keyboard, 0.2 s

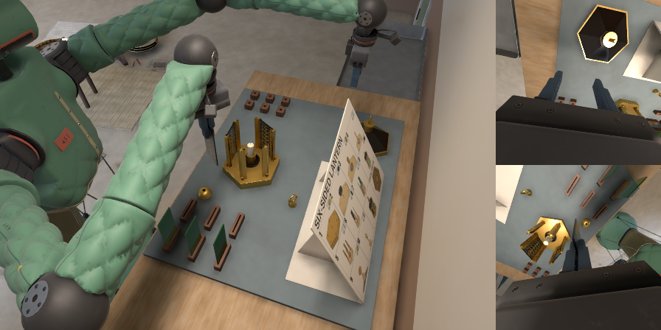R -118 630 663, 0 100 0, -86 0 -52, 3. L 311 709 977, 0 100 0, -36 0 -93, 58. Base. Camera 918, -3 75 66, 100 3 0

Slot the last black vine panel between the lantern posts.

R> d27 r19 w15 q18 x3
